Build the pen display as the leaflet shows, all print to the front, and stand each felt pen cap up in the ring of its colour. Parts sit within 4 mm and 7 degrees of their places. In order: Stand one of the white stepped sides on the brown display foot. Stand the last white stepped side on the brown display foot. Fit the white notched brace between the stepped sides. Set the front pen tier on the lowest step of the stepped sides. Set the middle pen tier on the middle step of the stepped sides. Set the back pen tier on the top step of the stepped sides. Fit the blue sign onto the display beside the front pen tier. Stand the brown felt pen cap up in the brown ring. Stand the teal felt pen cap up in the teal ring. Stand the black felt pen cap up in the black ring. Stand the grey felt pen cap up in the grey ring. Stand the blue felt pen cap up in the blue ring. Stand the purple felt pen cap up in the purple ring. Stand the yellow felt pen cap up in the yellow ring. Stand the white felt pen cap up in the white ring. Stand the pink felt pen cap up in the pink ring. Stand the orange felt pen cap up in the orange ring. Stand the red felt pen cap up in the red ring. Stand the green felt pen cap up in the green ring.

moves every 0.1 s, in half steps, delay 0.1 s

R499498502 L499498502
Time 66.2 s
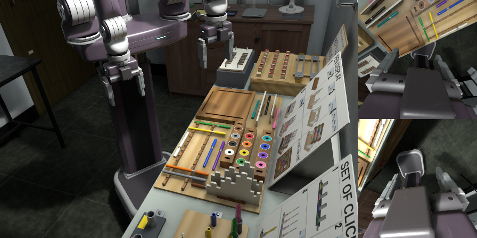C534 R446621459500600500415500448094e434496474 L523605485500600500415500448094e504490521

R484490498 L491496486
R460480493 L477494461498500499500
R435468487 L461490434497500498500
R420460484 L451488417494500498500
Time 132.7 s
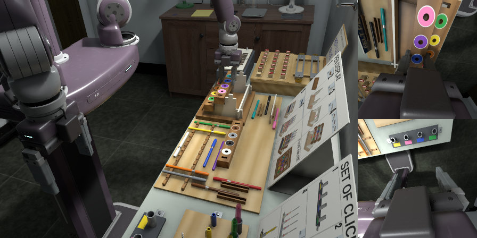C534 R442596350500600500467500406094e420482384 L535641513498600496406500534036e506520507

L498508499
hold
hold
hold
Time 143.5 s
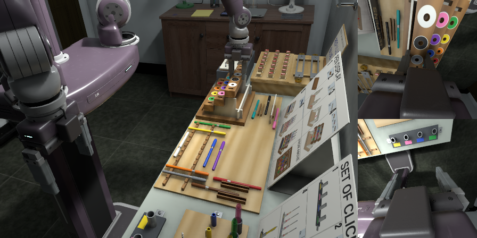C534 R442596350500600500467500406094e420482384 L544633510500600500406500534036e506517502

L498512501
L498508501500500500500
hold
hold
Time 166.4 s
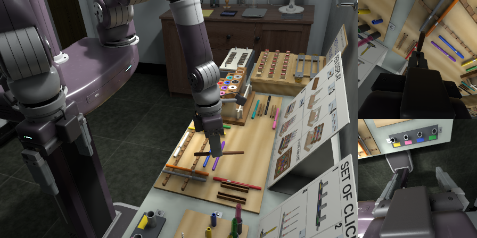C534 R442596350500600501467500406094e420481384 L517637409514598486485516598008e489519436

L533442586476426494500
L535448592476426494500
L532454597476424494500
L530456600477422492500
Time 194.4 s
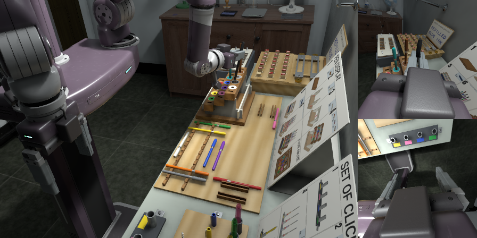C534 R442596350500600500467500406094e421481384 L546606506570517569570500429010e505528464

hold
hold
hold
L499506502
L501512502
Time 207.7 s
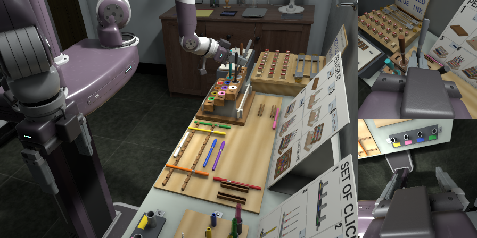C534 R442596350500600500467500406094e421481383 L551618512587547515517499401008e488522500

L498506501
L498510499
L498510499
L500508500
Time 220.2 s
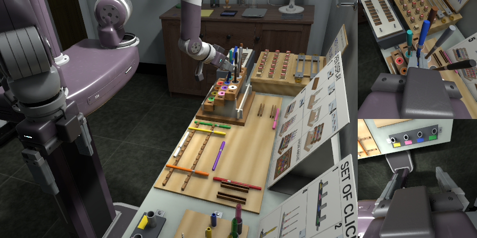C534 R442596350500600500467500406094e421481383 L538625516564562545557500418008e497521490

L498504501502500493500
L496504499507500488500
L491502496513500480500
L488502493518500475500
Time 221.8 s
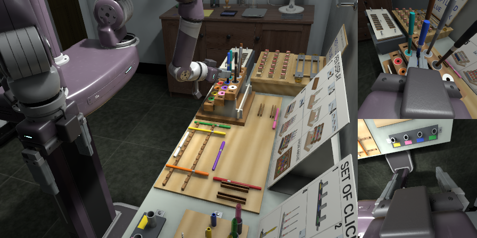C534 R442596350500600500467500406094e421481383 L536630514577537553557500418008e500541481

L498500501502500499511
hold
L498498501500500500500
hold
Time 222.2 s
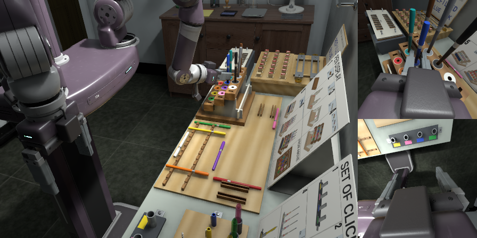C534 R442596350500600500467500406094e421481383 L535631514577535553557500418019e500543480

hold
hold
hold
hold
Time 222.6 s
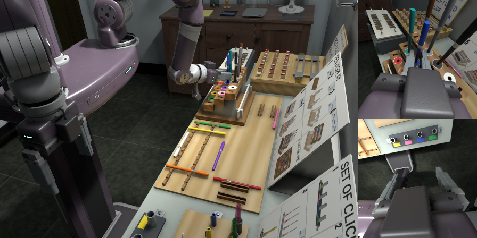C534 R442596350500600500467500406094e421481383 L535631514577535553557500418019e500543480

hold
hold
hold
L478490487498502501500
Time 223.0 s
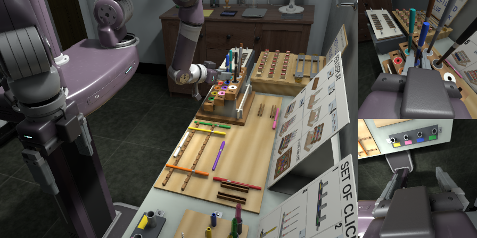C534 R442596350500600500467500406094e421481383 L535631514577535553557500418019e500543480

L457484470494504502500
L444486442477512508500
L440494421458520515497
L444508403450522523500
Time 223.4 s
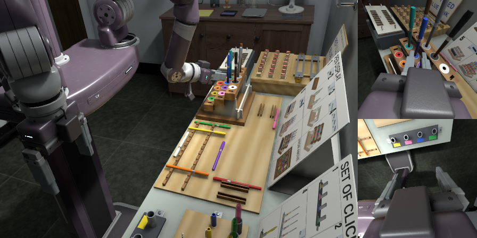C534 R442596350499600500467500406094e421481383 L528629507578540547554495416019e497539475

L454522394447520528500
L467532389445514535500
L472540385447506541500
L478544384450498546500
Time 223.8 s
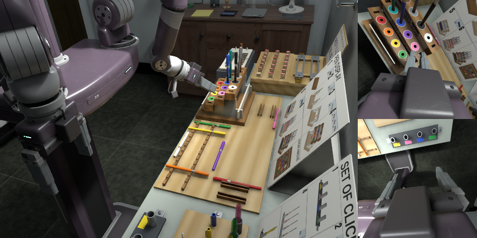C534 R441596350500600500467500406094e421481383 L519633486572567517546472416016e490527469

L482546383452492552500
L487546386455484555500
L489544389463478557500
L496542398480474557500
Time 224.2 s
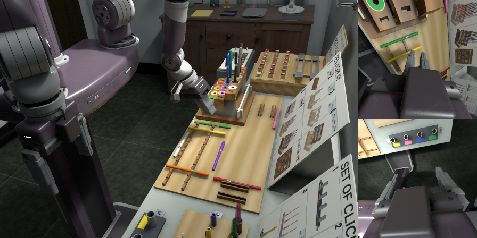C534 R442596350500600500467500406094e421481383 L515643461545589494563464431016e489522464

L501542409495474553500
L504536422502474545500
L506528430499474535500
L507522432496476530500
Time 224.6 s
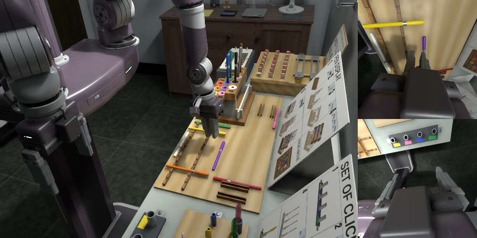C534 R442596350500600500467500406094e421481383 L516652443511599493584486448016e493528456

L508526442488476524500
L511526456484476519500
L508516475488486509500
hold
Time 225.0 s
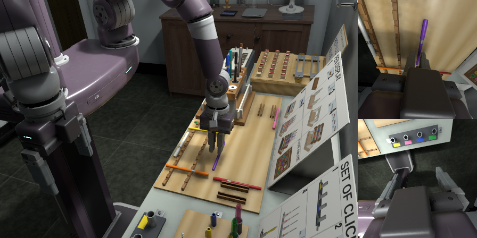C534 R442596350500600500467500406094e421481383 L518658430495599488593500464016e496537453

hold
hold
hold
hold
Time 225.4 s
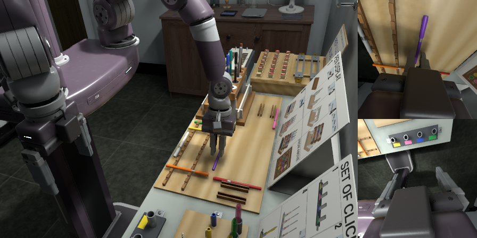C534 R442596350500600500467500406094e421481383 L518658429494599485594500466016e496539454

L501508502
L499518502498500501500
L499522502
L501520502
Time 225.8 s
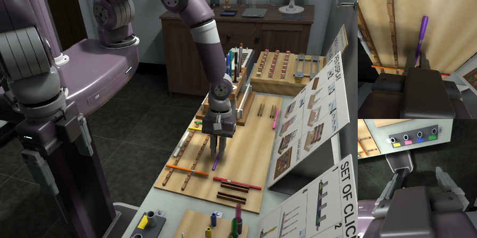C534 R442596350500600500467500406094e421481383 L518660429494599485594501466016e496541454

L498514501
L498506501
L499502502
L499502502
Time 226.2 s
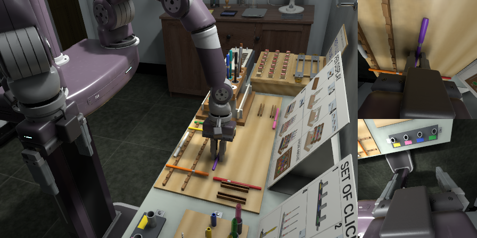C534 R442596350500600500467500406094e421481383 L518664429494599485594500466016e497543454

L499502502500500500484
hold
hold
hold
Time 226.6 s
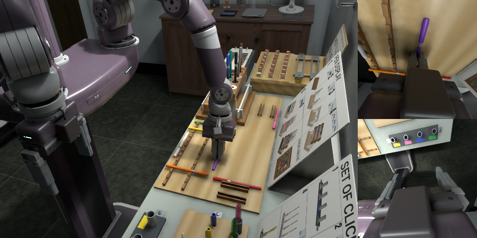C534 R442596350500600500467500406094e421481383 L518664429494599485594500466008e497544454

hold
hold
hold
hold
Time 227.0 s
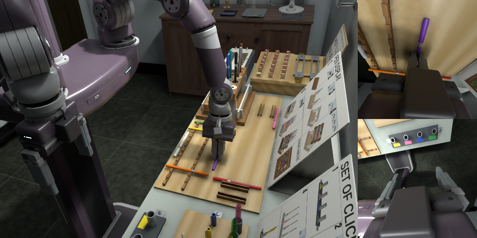C534 R442596350500600500467500406094e421481383 L518664429494599485594500466008e497544454

hold
hold
hold
hold
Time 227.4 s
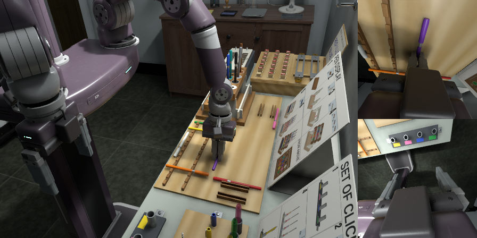C534 R442596350500600500467500406094e421481383 L518664429494599485594500466008e497544454

hold
hold
L493476514505508495500
L489448528511518487500
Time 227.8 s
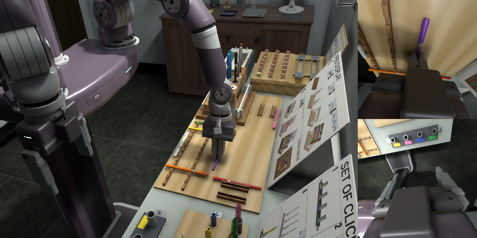C534 R442596350500600500467500406094e421481383 L518664429494599485594500466008e497544454

L484430550512528474500
L481426569509536464500
Re500498500 L483434571501530463500e445430550
Re500498500 L490444563493522465500e437454566
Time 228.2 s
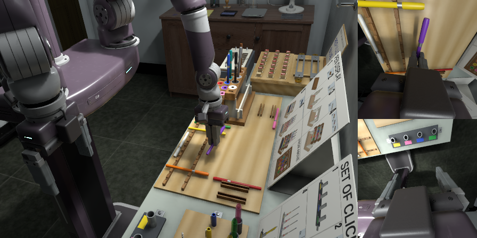C534 R442596350500600501467500406094e421481383 L516651438509599491585487449008e491528456

L493450562491518465500e450462561
Re503498495 L496448571507520463500e470456537
Re501500498 L501446584524522458500e478456518
L507444599540520456500
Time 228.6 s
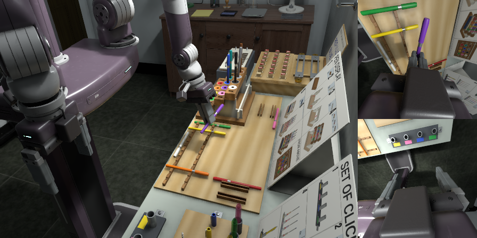C534 R441596350500600501467500406094e421480383 L514641449530594484572467439008e480518468

L512440610550516456500
L519444619555510459500
L526448621558502462500
L538460620557494464500
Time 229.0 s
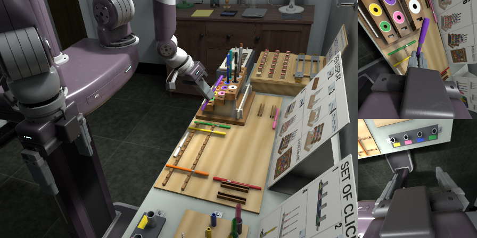C534 R441596350500600501467500406094e421480383 L516628473559581507550471419008e478512470

L547470616555486467500
L554484604551480472500
L557498591544480480500
L551510567530486488500
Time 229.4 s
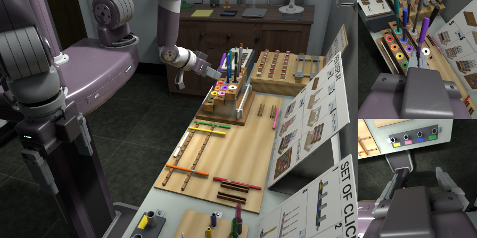C534 R442596350500600500467500406094e421480383 L526622496572557538552492415008e485519472

L543514545
L525510524503498497500
hold
hold
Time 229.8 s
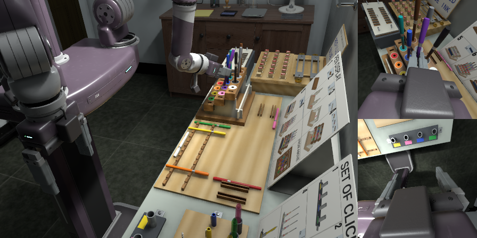C534 R442596350500600500467500406094e421480383 L535624506572548550557500418008e493528476

hold
hold
hold
L501506502
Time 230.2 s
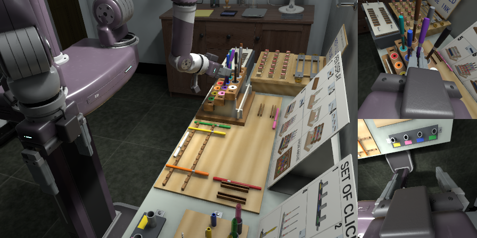C534 R442596350500600500467500406094e421480383 L535624506572547550557500418008e493528476

L500514500
L500514500
L500508500501500498500
L498504501505500495500
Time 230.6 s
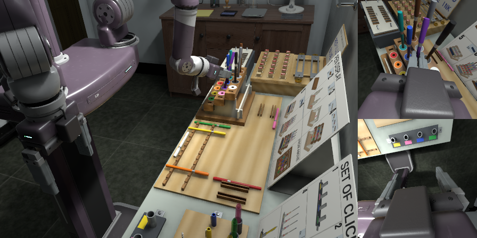C534 R442596350500600500467500406094e421480383 L535627506572547550557500418008e494530476

L496502499507500488500
L491500496513500480500
L488500493516500475500
L488504493515500479500
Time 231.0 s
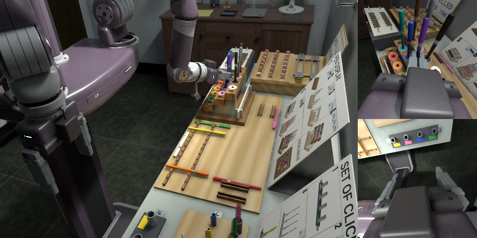C534 R442596350500600500467500406094e421480383 L534627506577535553557500418008e494537473

L491504496509500487500
L496502499504500493500
hold
hold
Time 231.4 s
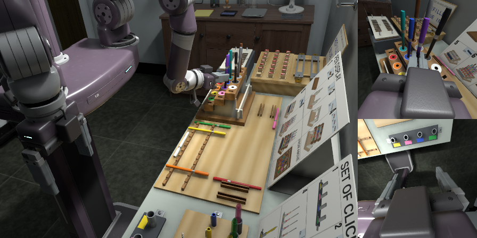C534 R442596350500600500467500406094e421480383 L533628505579525555557500418008e494545469

hold
hold
L496506499505500495500
L493514498508500490500
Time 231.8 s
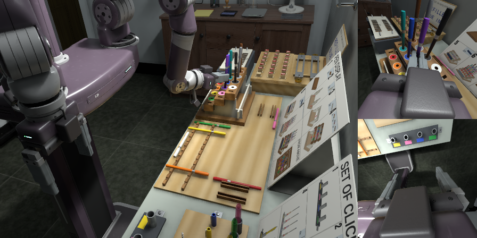C534 R442596350500600500467500406094e421480383 L533628505579525555557500418008e494545468

L493516498506500490500
L496512499503500495500
L498506501501500498500
L498500501499500498510
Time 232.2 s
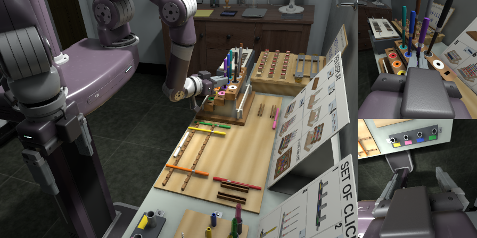C534 R442596350500600500467500406094e421480383 L532631504581518556557500418008e493553466

L499498502500500500508
hold
hold
hold
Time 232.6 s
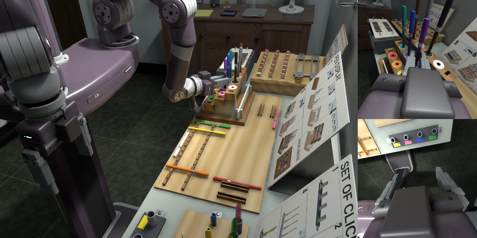C534 R442596350500600500467500406094e421480383 L532631504581518556557500418016e493553466

hold
hold
L481496491
L465492476501504504500
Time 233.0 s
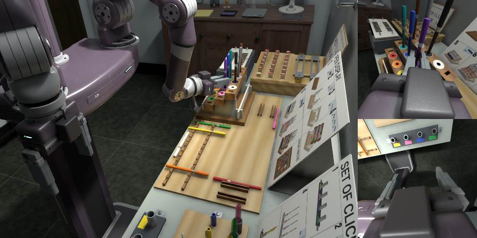C534 R442596350500600500467500406094e421480383 L532631504581518557557500418016e493553466

L463490460502524524500
L466492451506544548500
L467498445504554563500
L465506439501552568500
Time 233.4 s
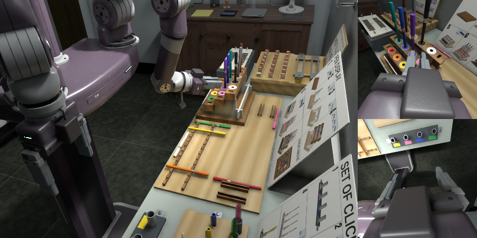C534 R442596350500600501467500406094e421480383 L524630495585536540537514408016e489545462

L464518435497548569500
L465526431492542570500
L465536431486534572500
L466542432481530571500
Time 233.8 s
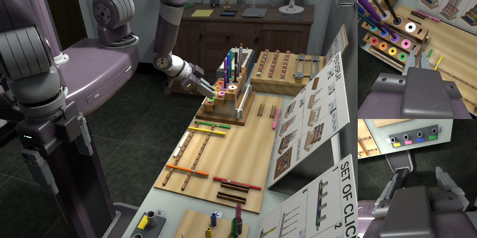C534 R442596350500600500467500406094e421480383 L518633482569571515501519402016e489524468

L469550438479524570500
L471554446483520571500
L473560462500520570500
L478564479518522568500
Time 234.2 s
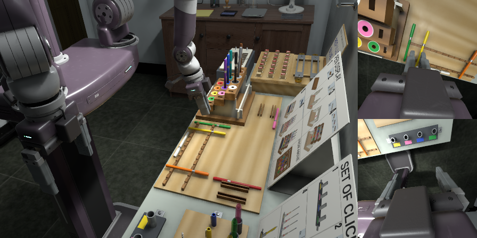C534 R442596350500600500467500406094e421480383 L511646468521598495477500403016e493519472

Re500502500 L482562488519518555500e557564466
L486552495515512540500
L491532498506506521500
hold
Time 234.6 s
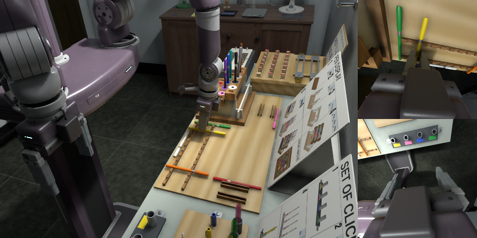C534 R442596350500600500467500406094e421481383 L508658465485599506466501406016e504531466

L497498503500500500500
hold
hold
L500500500
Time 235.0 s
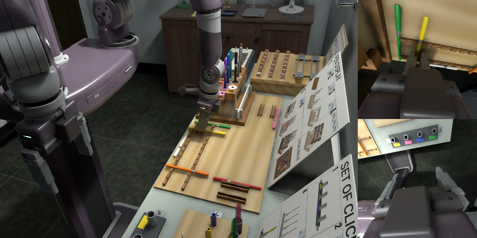C534 R441596350500600500467500406094e421481383 L508658466484598506466500406016e505533466

hold
hold
L498508501
L498518501
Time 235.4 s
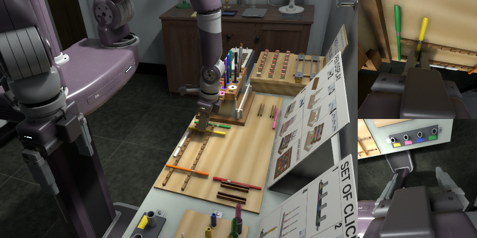C534 R442596350500600500467500406094e421481383 L508658466484598506466500406016e505533466

L498522501
L498520501
L498514501
L497508503
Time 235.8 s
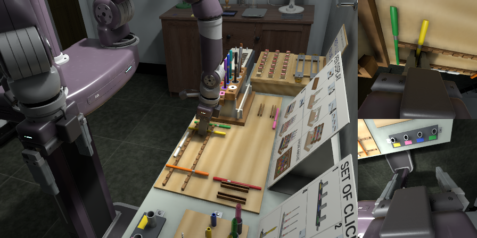C534 R442596350500600500467500406094e421481383 L508663465484598506466500406016e506537465

L499502502
hold
hold
L499502502500502500484
hold
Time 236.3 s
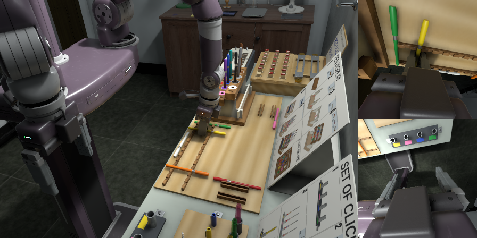C534 R442596350500600500467500406094e421481383 L508663465484598506466500406016e506538465

hold
hold
hold
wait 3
L499470502499500498500
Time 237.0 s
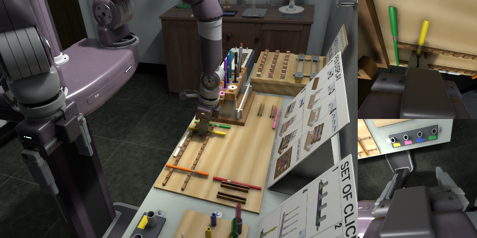C534 R442596350500600500467500406094e421481383 L508663465484599506465500406008e506538465

L501436502496502491500
L511416503488512470500
L521414509481522451500
Re500502500 L527422516478518446500e456428545
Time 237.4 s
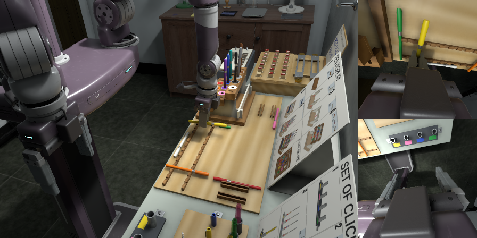C534 R442596350499600500467500406094e421481383 L509653466494600503461500408008e502526467

L529434523479510452500
L527450524477500467500
L521464525476496479500
L517474526477494483500
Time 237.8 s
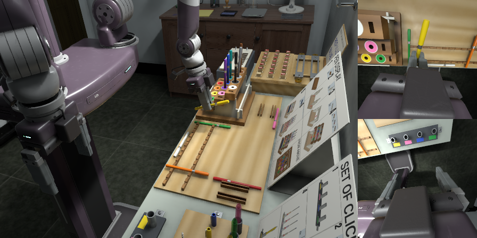C534 R441596350500600500467500406094e421481383 L514640469525596488454501411008e495515478

L513478527479492483500
L512480530482492480500
L510482530484492479500
L511484532484494479500
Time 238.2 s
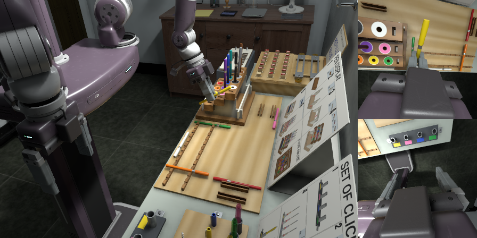C534 R442596350500600500467500406094e421481383 L518634475540588473458492410008e495514490

L509488535486494479500
L509490535490494476500
L509490535491494473500
L507492535493494473500
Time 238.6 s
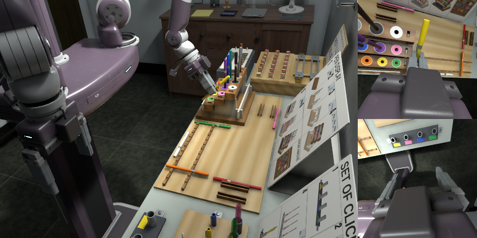C534 R442596350500600500467500406094e421481383 L520631482554577467461489409008e494518502

L508494537495494472500
L508494537497496472500
L508494539499496471500
L506496540501498471500
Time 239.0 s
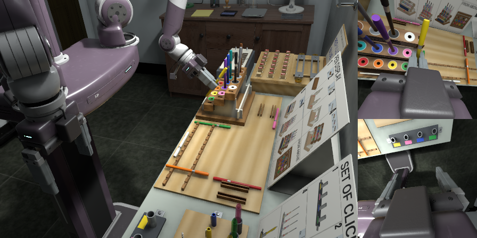C534 R442596350500600500467500406094e421481383 L522630489570563466462493408008e492525514

L504498540502498468500
L505500542506498467500
L505500542508500469500
L512506536507500478500
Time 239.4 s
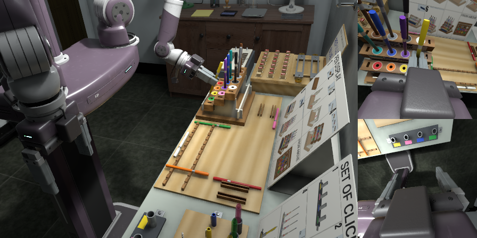C534 R442596350500600500467500406094e421481383 L523630498583546469463503407008e487536526

L516514529
L513512517
L506504507
hold
